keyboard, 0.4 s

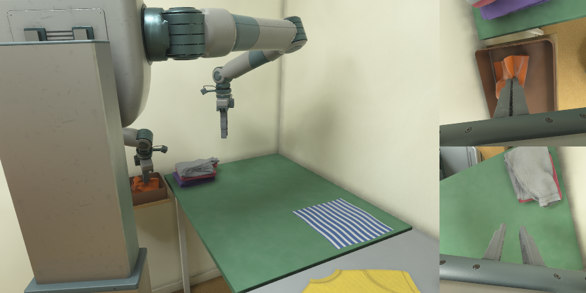R 8 382 1264, 0 100 0, 12 0 99, 30. L -367 592 1261, -17 89 41, 36 45 -82, 3. Base. Camera 1414, -1 33 94, 100 3 0

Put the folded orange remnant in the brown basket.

L> a6 r35 w12 k2 q3 l3 x3
